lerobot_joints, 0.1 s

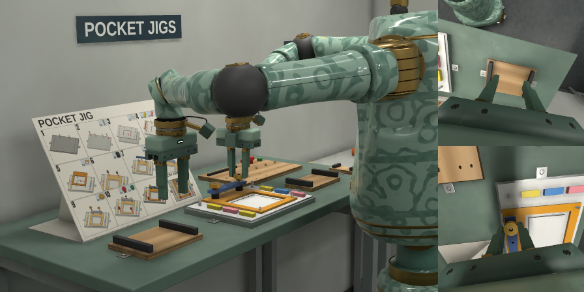R joints 99 32 -113 99 112 -81 13, 469 -146 72, 0 0 -100, -97 22 0, 28. L joints 91 50 -92 99 118 -103 61, 487 264 126, 0 0 -100, 35 94 0, 50. Torso joints 360. Base. Camera -39 1518 479, 31 -93 -19, -95 -32 -2
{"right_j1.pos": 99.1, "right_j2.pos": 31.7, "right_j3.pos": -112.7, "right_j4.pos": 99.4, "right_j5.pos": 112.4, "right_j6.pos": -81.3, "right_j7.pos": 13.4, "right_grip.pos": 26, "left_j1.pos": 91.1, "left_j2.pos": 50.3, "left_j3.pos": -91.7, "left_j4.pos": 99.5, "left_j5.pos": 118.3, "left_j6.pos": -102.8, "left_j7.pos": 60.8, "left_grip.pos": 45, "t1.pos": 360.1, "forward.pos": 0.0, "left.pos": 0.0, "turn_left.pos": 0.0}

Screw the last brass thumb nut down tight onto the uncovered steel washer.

{"right_j1.pos": 101.7, "right_j2.pos": 30.5, "right_j3.pos": -117.0, "right_j4.pos": 99.0, "right_j5.pos": 113.2, "right_j6.pos": -77.3, "right_j7.pos": 40.9, "right_grip.pos": 1, "left_j1.pos": 90.7, "left_j2.pos": 50.1, "left_j3.pos": -91.7, "left_j4.pos": 99.2, "left_j5.pos": 118.0, "left_j6.pos": -102.5, "left_j7.pos": 60.6, "left_grip.pos": 45, "t1.pos": 362.3, "forward.pos": -0.1, "left.pos": 0.0, "turn_left.pos": 0.0}
